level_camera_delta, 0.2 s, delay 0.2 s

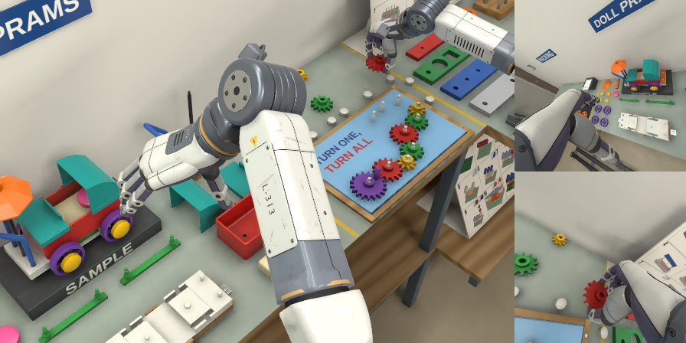R 306 1003 1299, 0 100 0, -51 0 86, 34, tips 15 12 125, 15 79 126, 7 44 67, -10 40 60, -21 41 54. L -91 655 560, 0 100 0, 100 0 -9, 96, tips 15 12 123, 21 -106 124, 4 -106 125, -13 -107 122, -28 -104 102. Base. Camera 1074, 1 73 68, 100 -1 0

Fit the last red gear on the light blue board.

R530495428500538500485t501513499i501488499m500500496r500501498l500501497 L500500500 B500500500
